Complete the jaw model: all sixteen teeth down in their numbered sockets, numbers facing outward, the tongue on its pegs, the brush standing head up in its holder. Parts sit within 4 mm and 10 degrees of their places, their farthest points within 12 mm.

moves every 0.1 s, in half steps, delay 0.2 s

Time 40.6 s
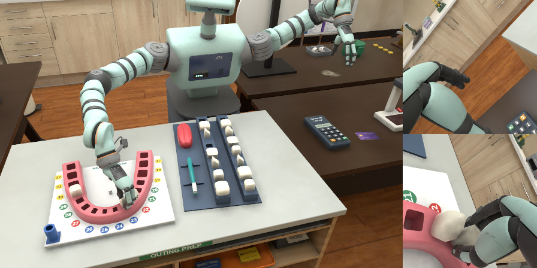C535 R443667403492599489570498429018t513523604i518554605m504554605e408619492 L624609526500600500473500596081t513510603i518411604m503410605e624593617

Rt501508498i499495499m500497499
R499498503t501500500i500499500m500499500
R499496504t500499500i500501500m500501500
R499494504t500499500i500502500m500502500
R499484503499500498500t500498500i500502500m500502500
R499470503t500497500i500503500m500503500
R499452504t500494500i500505500m500506500
R502440506500498500500t500495500i500505500m500506500
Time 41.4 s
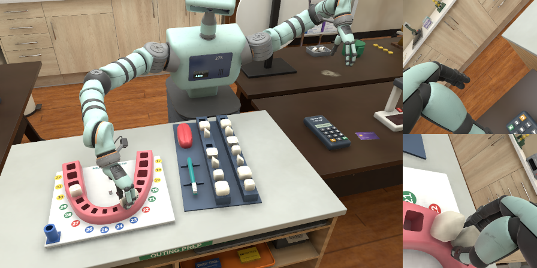C535 R443666403492599489570498429023t513521604i518557605m504556605e408618492 L624609526500600500473500596081t513510603i518411604m503410605e624593617

R507452512500488500500m499504500
R511474524500476500500i500503500m499503500
R518490538502458499500t500493500i500507500m499507500
R526496552502442499500t500491500i500510500m500509500
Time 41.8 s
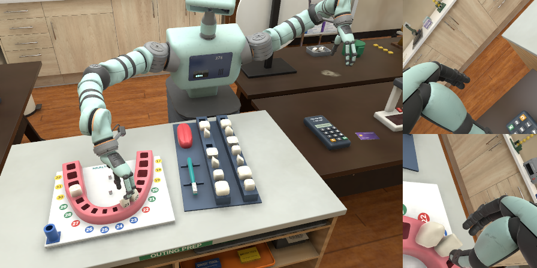C535 R444656404493599489573497432033t513516604i518562605m504562605e408614493 L624609526500600500473500596081t513510603i518411604m503410605e624593617

R531498561502430499500m500508500
R533496567504426499500
R535498568504424499500
R537498567504422501500
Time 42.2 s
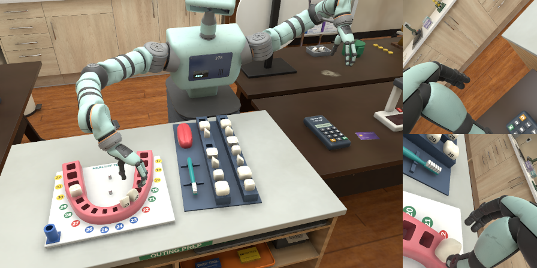C535 R449655414498599487594498467049t513509604i518571605m503570605e406614494 L624608526500600500473500596081t513510603i518411604m503410605e624593617

R537498567504422501500
R537496567503424501500
R536498570503424501500
R535496568503424501500
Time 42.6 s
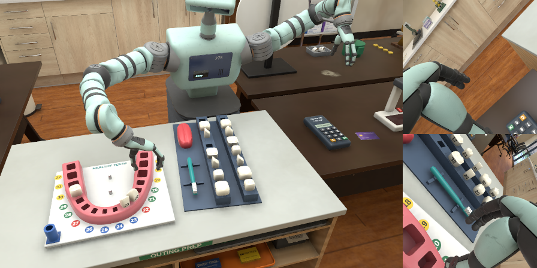C535 R458654428504599490597498524053t513507604i518572605m503572605e409614492 L624609526500600500473500596081t513510603i518411604m503410605e624593617

R537498567503422503500
R537498567503422503500
R537498567503424503500
R537498567501424504500
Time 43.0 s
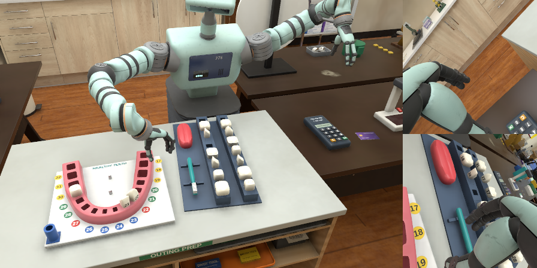C535 R466654443507600494567499574053t513507604i518572605m503572605e414611489 L624609526500600500473500596081t513510603i518411604m503410605e624593617

R538496569501422502500
R535496568501424502500
R535498568499424504500
R535498568499424504500
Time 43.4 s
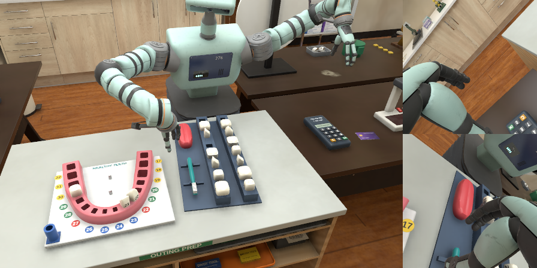C535 R474654458507600499515500599053t513507604i518572605m503572605e422607487 L624609526500600500473500596081t513510603i518411604m503410605e624593617

R535498566501426502500
R535498566501426502500
R535496566499426503500
R535496566498424501500
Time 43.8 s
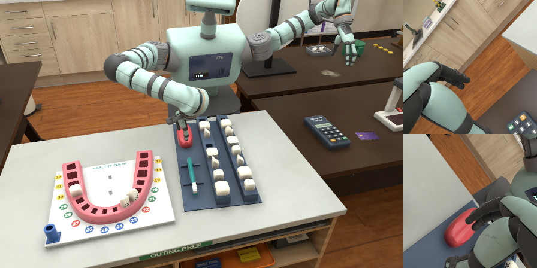C535 R482654472504600502457500590053t513507604i518572605m503572605e431600486 L624609526500600500473500596081t513510603i518411604m503410605e624593617

R535498566498424501500
R535498566498426501500
R535496566497428499500
R532496565497428499500
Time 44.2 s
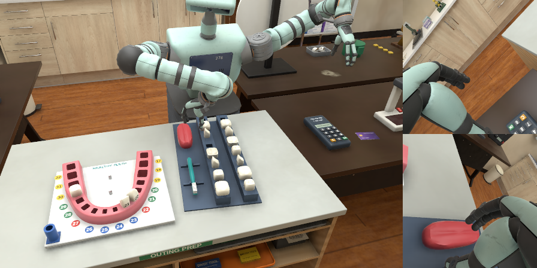C535 R490654487501600502414500551053t513507604i518572605m503572605e442594486 L624609526500600500473500596081t513510603i518411604m503410605e624593617

R527502556498438501500
R520508544500452500500
R512514527499470498500
R505516513499486498500
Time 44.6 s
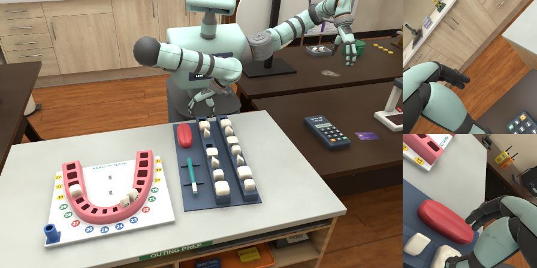C535 R498655500500600500400500500053t513507604i518572605m503572605e455588488 L624609526500600500473500596081t513510603i518411604m503410605e624593617

R500510506502494499500
hold
hold
R498496501
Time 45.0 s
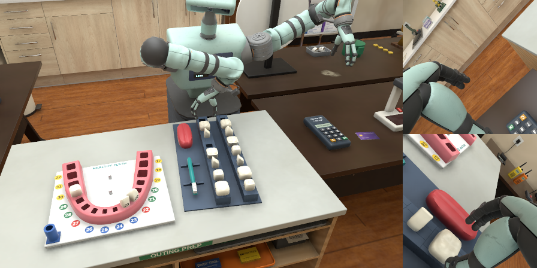C535 R500658504500600500401500484053t513507604i518572605m503572605e460589489 L624609526500600500473500596081t513510603i518411604m503410605e624593617

R498500501
R496512499
R495524498497502499500t500504500i500496500m500497500
R496536499t500507500i500494500m500495500
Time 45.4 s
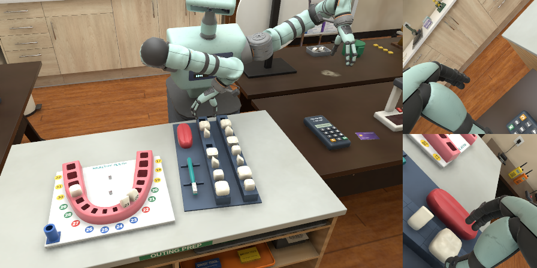C535 R500659504500600500401500484053t513507604i518572605m503572605e460589488 L624609526500600500473500596081t513510603i518411604m503410605e624593617

R496540501500500500500m500495500
R498530501t500505500i500495500m500495500
R498518501t500504500i500495500m500495500
R497508503i500495500m500495500
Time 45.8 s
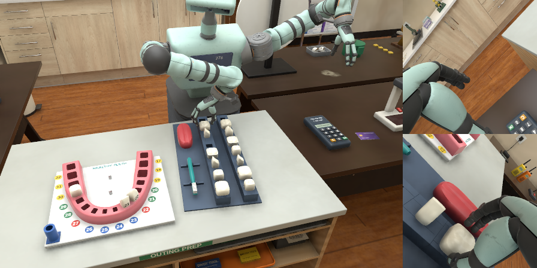C535 R500667504500600500401500485042t513513604i518567605m503568605e461595487 L624609526500600500473500596081t513510603i518411604m503410605e624593617

Rt499500500i500499500m500495500
R498498501t500503500i500499500m500499500
Rt500512498i499494499m500498499
Rt502521496i499488498m500495498
Rt502522495i499487497m500493498
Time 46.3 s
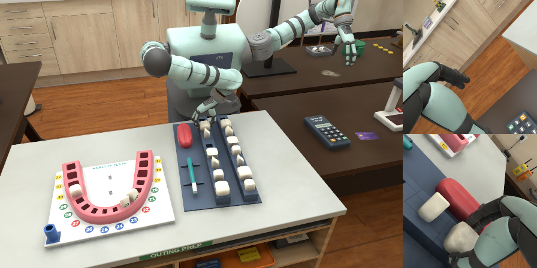C535 R500669504500600500401500485037t513513604i518564605m503563605e461597486 L624609526500600500473500596081t513510603i518411604m503410605e624593617

Rt502521495i500486497m500492498
hold
R496500501
R496500499
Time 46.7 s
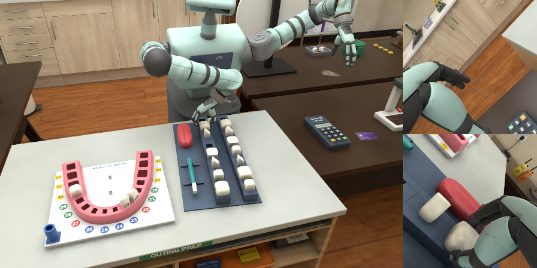C535 R500669504500600500401500485034t513516604i517563605m503564605e461597486 L624609526500600500473500596081t513510603i518411604m503410605e624593617

hold
R496500501
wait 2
R496490501
R496476501
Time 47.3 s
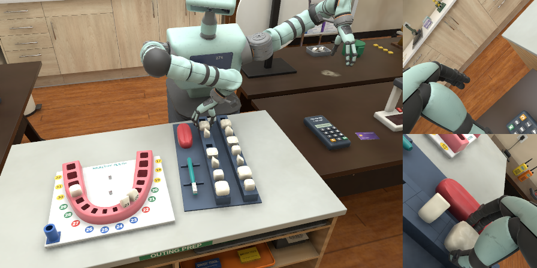C535 R500669504501600500401500485034t513516604i518563605m503563605e461597486 L624609526500600500473500596081t513510603i518411604m503410605e624593617

R498446501
R498420501500502500500
R493414498500510500500
R486424492500520500500
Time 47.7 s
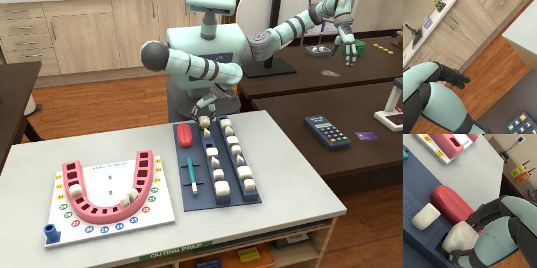C535 R499661503501600500401501485034t513516604i518563605m503563605e460592487 L624609526500600500473500596081t513510603i518411604m503410605e624593617

R477452479500538500500
R469478467500554500500
R461492459501566502500
R456498454501574502500
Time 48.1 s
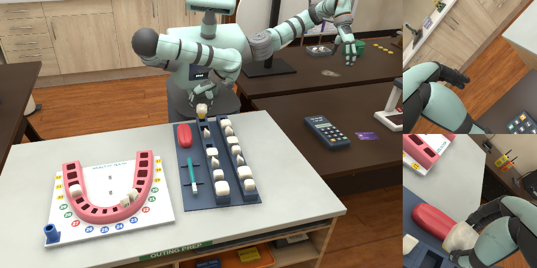C535 R496647500501600500400501507034t513516604i518563605m503563605e453583491 L624609526500600500473500596081t513510603i518411604m503410605e624593617

R454498455498576501500
R454498457498576501500
R456498456498576501500
R458498456498576501500
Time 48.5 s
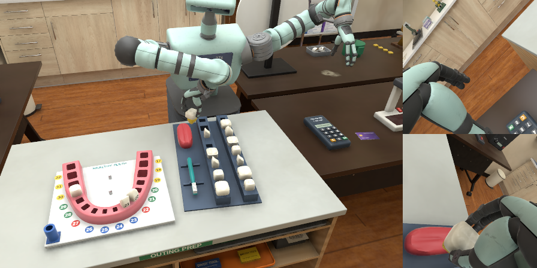C535 R487647490500600500420500560034t513516604i518563605m503563605e439588488 L624609526500600500473500596081t513510603i518411604m503410605e624593617

R456498456500576500500
R454498457500576500500
R456498456498576501500
R456498456498576501500
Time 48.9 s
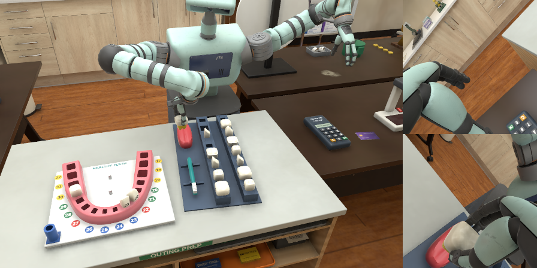C535 R478647479500600500468500595034t513516604i518563605m503563605e425595489 L624609526500600500473500596081t513510603i518411604m503410605e624593617

R456496454499576498500
R456496454499576498500
R456498456498576501500
R459498458498576501500
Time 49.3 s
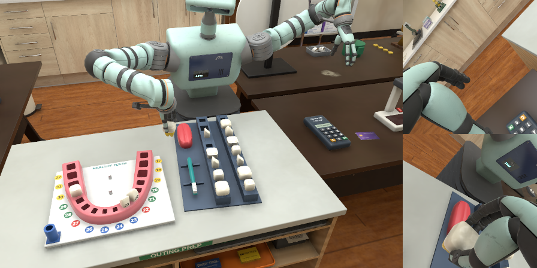C535 R468647469500600500527500596034t513516604i518563605m503563605e412601493 L624609526500600500473500596081t513510603i518411604m503410605e624593617

R458496456500576500500
R456496456500576500500
R457498458500574500500
R460498459500572500500
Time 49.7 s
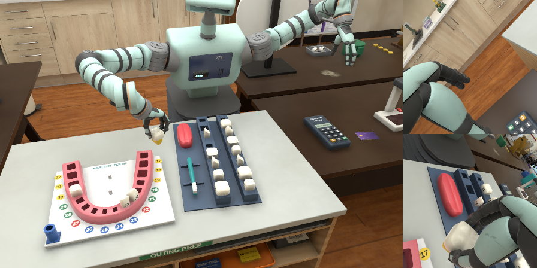C535 R459647458499600500576501565034t513516604i518563605m503563605e402604499 L624609526500600500473500596081t513510603i518411604m503410605e624593617

R466502466498562501500
R473508474498548501500
R486526486500528500500
R494542496500512500500
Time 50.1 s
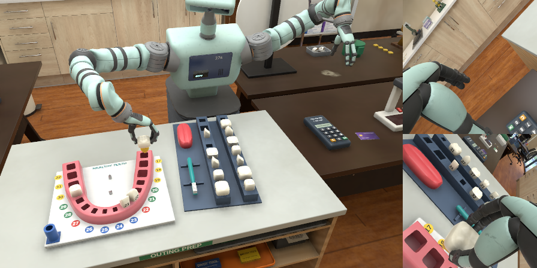C535 R450648449499600500598501519034t513516604i518563605m503563605e394605505 L624608526500600500473500596081t513510603i518411604m503410605e624593617

R497536499
R499522503
R499510504
hold
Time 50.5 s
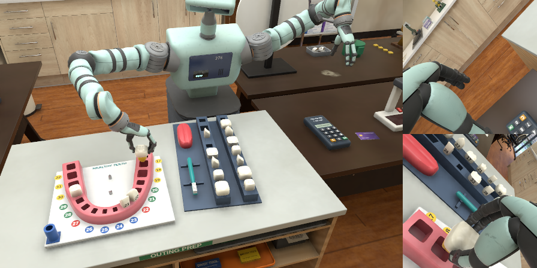C535 R449656448499600501599501510034t513516604i518563605m503563605e392607506 L624609526500600500473500596081t513510603i518411604m503410605e624593617

R501496502
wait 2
Rt501521494i499486497
hold
R501494504
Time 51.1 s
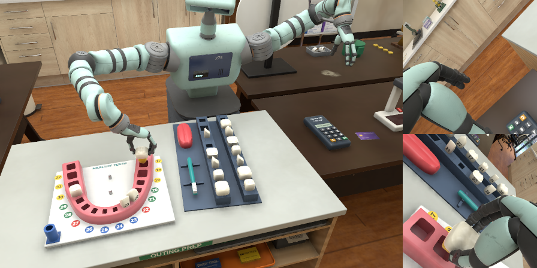C535 R449657448499600501599501510034t513516604i518563605m503563605e392608506 L624609526500600500473500596081t513510603i518411604m503410605e624593617

hold
R501496502
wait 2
R499506503
R499518503499502503500
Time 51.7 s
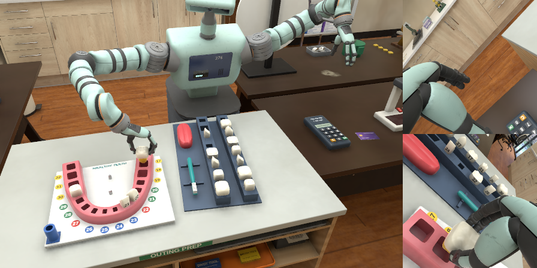C535 R449657448499600501599501510034t513516604i517563605m503563605e392608506 L624609526500600500473500596081t513510603i518411604m503410605e624593617

R498524501
R498526501500500500500
R499526503
R499524503
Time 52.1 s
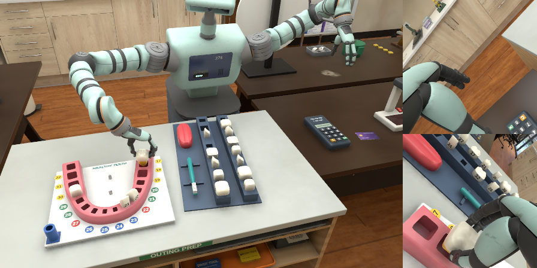C535 R449661448498600500600502509034t513516604i517563605m503563605e392609506 L624609526500600500473500596081t513510603i518411604m503410605e624593617

R499522503
R500516500
R498510501
R498506501
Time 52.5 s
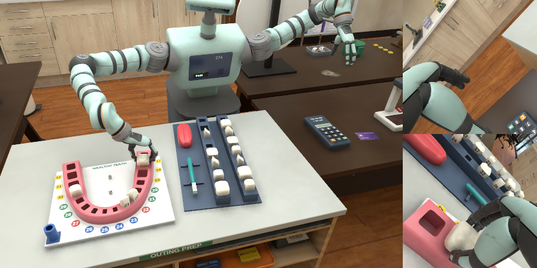C535 R449665448498600500600502510034t513516604i517563605m503563605e392611506 L624609526500600500473500596081t513510603i518411604m503410605e624593617

hold
hold
Rt500511498i500493499m500496499
R498500501t501500500i500499500m500499500
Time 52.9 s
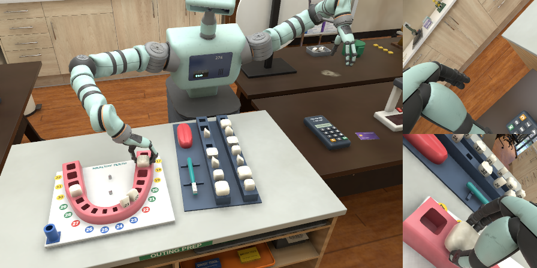C535 R449666448498600500600502510034t513516604i517563605m503563605e392611506 L624609526500600500473500596081t513510603i518411604m503410605e624593617

R498498501t500499500i500501500m500501500
R498496501t500499500i500502500m500502500
R499486503t500499500i500502500m500502500
R499474503t500498500i500503500m500503500
R501454504t500493500i500507500m500506500
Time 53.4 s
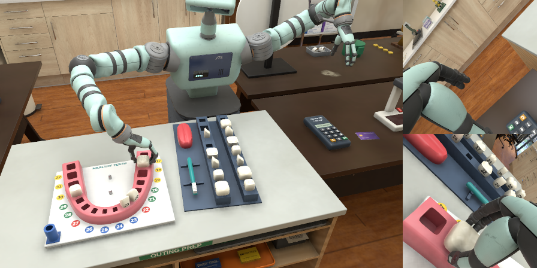C535 R449666448498600500600502510038t513514604i518565605m503565605e393611505 L624609526500600500473500596081t513510603i518411604m503410605e624593617

R505440507497496499500i500506500
R511454513497484499500i500503500
R523476521500470500500
R537490531500452500500i500501500m501501500
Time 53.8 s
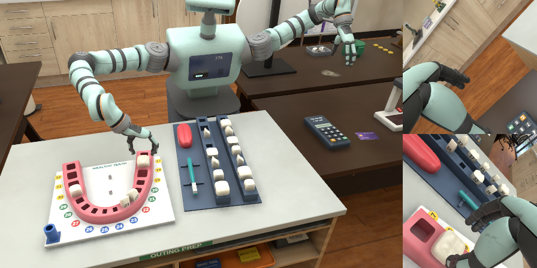C535 R450656448499600499599501513050t513508604i518571605m503571605e392608506 L624608526500600500473500596081t513510603i518411604m503410605e624593617

R549496540497438499500
R553498547497430499500t499499500
R556498550497426499500
R557496552499426498500e550494463
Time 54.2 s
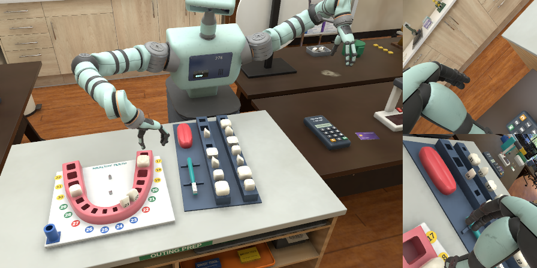C535 R459655456500600497586502550052t513507604i518572605m504572605e397608502 L624609526500600500473500596081t513510603i518411604m503410605e624593617

R556498550499426498500
R556498550499426498500
R556498548499428498500
R556498548501428496500
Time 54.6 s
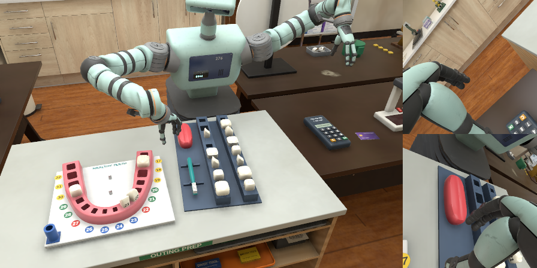C535 R472655466503600497545502589053t512507604i518572605m504572605e407607494 L624609526500600500473500596081t513510603i518411604m503410605e624593617

R556496550501426496500
R556496550501426497500
R556498548501426497500
R556498548501426497500
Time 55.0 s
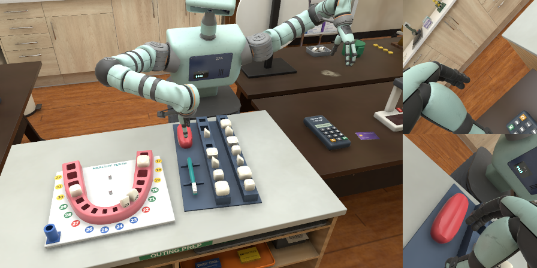C535 R485655477506600499489501599053t512507604i518572605m504572605e421605487 L624609526500600500473500596081t513510603i518411604m503410605e624593617

R556498550501426497500
R556498550503426497500
R556496548503428497500
R553496547501428497500
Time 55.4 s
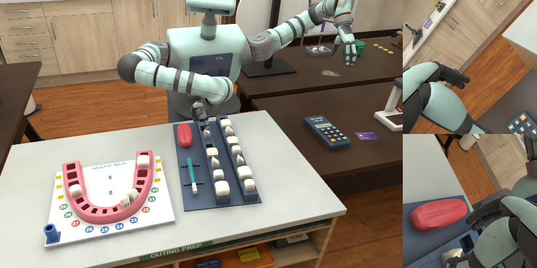C535 R498655488506600504436501577053t512507604i518572605m504572605e440601484 L624609526500600500473500596081t513510603i518411604m503410605e624593617

R554498548501426497500
R556498548504426499500
R553498547504430499500
R544502539502440499500
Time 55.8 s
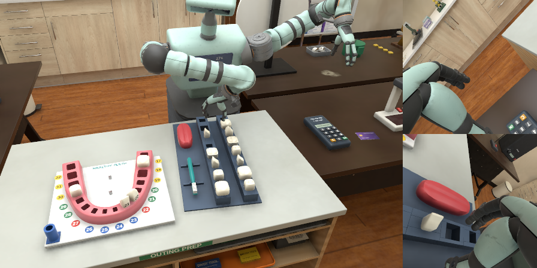C535 R511655498503600509405500530053t512507604i518572605m504572605e460594487 L624609526500600500473500596081t513510603i518411604m503410605e624593617

R535508532502452499500
R522514520502470499500
R508516510502486499500
R499508504
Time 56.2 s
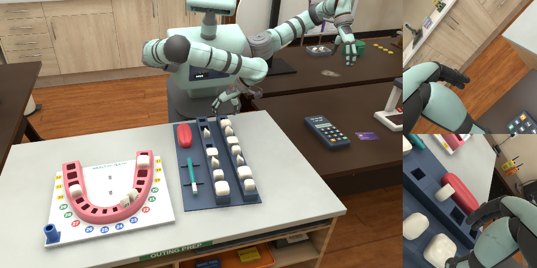C535 R520657506498599511401499488053t512507604i518572605m504572605e477589494 L624609526500600500473500596081t513510603i518411604m503410605e624593617

R498502501499500498500
R498498501
hold
hold
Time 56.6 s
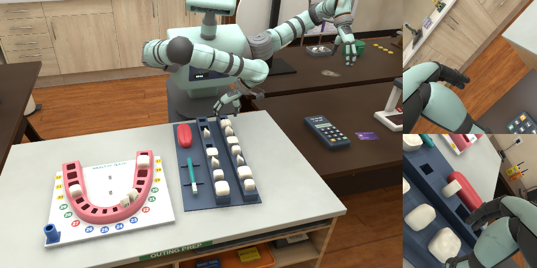C535 R521659507498599512401500485053t512507604i518572605m504572605e479590494 L624609526500600500473500596081t513510603i518411604m503410605e624593617

hold
R496498501
R494498500
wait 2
R499498503
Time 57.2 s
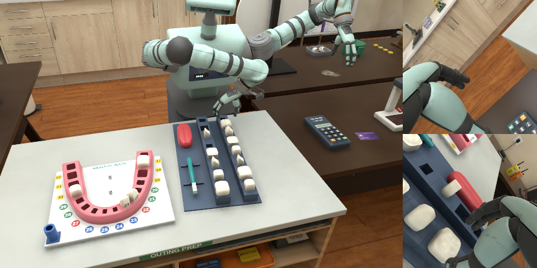C535 R521659507498599512401500485053t512507604i518572605m504572605e478590494 L624609526500600500473500596081t513510603i518411604m503410605e624593617

hold
R499504503
R497516503
R497530503500498500500t500506500i500495500m500495500
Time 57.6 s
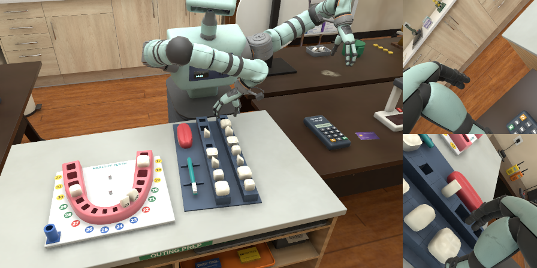C535 R521659507498599512401500485053t512507604i518572605m504572605e478590494 L624609526500600500473500596081t513510603i518411604m503410605e624593617

R497538503
R497534503t500506500i500495500m500495500
R499522503t500505500i500495500m500495500
R499510503t500504500i500495500m500495500
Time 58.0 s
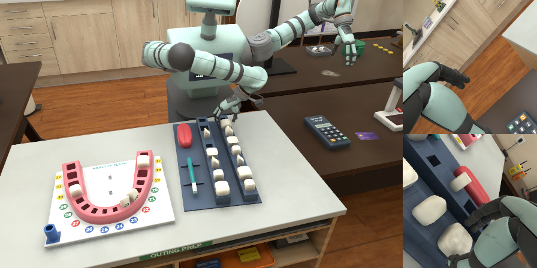C535 R521667507498599512401500484044t513511604i518568605m504568605e480595493 L624609526500600500473500596081t513510603i518411604m503410605e624593617

R498502501t500504500i500495500m500495500
Rt500499500i500498500m499500500
Rt501507499i500496499m500499499
Rt501516498i500491499m500496499
Rt502523495i500487497m500493498
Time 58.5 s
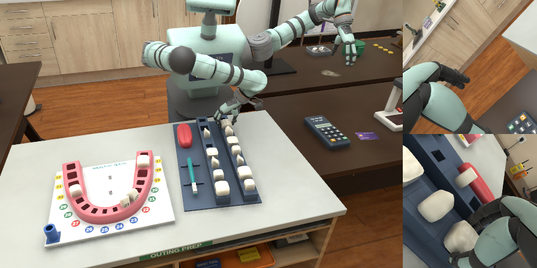C535 R521669507498599512401500484038t512513604i518563605m503564605e480597492 L624609526500600500473500596081t513510603i518411604m503410605e624593617

Rt502521495
R496494501t502521495i499485497m500491498
R496484501
R497462503
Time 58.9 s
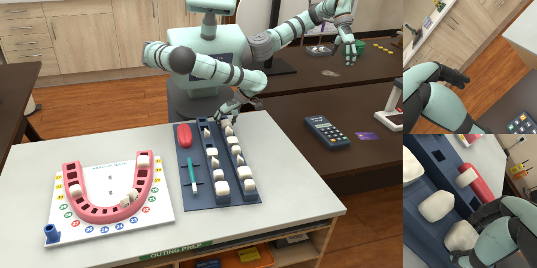C535 R521669507498599512401500484034t513516604i518563605m503563605e480597492 L624609526500600500473500596081t513510603i518411604m503410605e624593617

R497434503t502522494
R491418499
R482416492
R463434480500498500500
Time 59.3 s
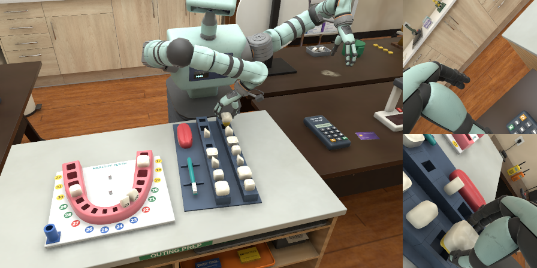C535 R521659507498599512401500484034t513516604i517562605m503563605e479591494 L624609526500600500473500596081t513510603i518411604m503410605e624593617

R436464464500496500500
R412484451501496502500
R398492443501494502500
R393496439500492500500e401490491
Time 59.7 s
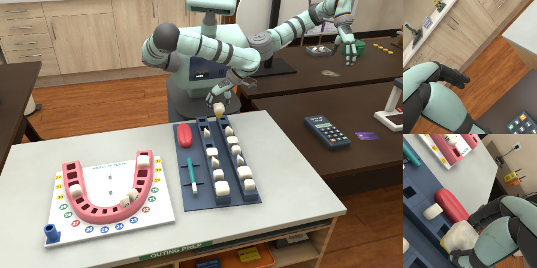C535 R510647501498599512402500482034t513516604i517563605m503563605e468580495 L624609526500600500473500596081t513510603i518411604m503410605e624593617

R391498440498494501500
R391498440499494503500t500521494
R390498438499492503500
R390500438498492501500
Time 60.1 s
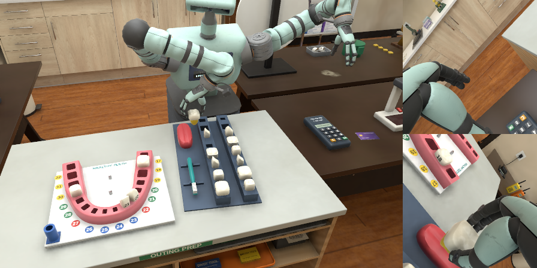C535 R487647487498599512403501477034t513516604i517563605m503563605e446577494 L624609526500600500473500596081t513510603i518411604m503410605e624593617

R389500436498494501500
R389498436499494503500
R390498438499492503500
R390498438498492501500
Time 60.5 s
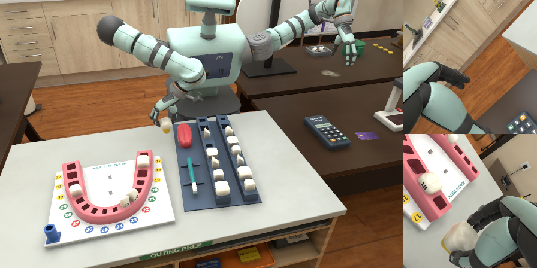C535 R463647473497599512404501473034t512516604i517562605m503563605e425575499 L624609526500600500473500596081t513510603i518411604m503410605e624593617

R387498437498494501500
R389498436499494503500e442530521
R390498438499492503500e449536517
R390498438499492503500
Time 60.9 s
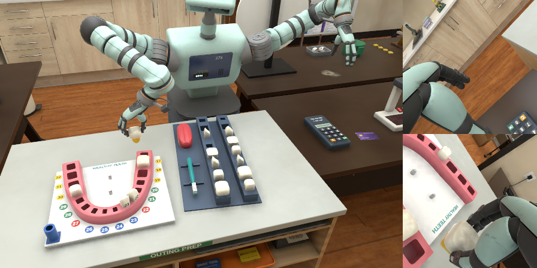C535 R439647459497599512405501468034t512516604i517562605m503563605e409578506 L624609526500600500473500596081t513510603i518411604m503410605e624593617

R389496436496494501500
R390496438496494501500e472532506
R393498439499492503500
R404502446499494503500
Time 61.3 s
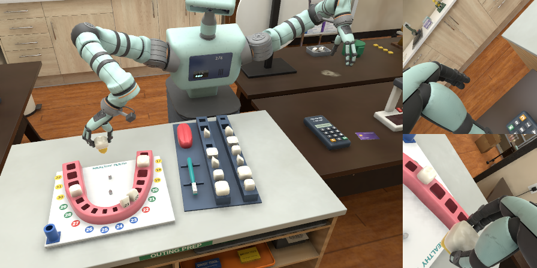C535 R415647445497599512407501463034t512516604i517562605m503563605e399584510 L624609526500600500473500596081t513510603i518411604m503410605e624593617

R423506458496496501500
R447520471496496501500t503522495
R474538486
R490540495
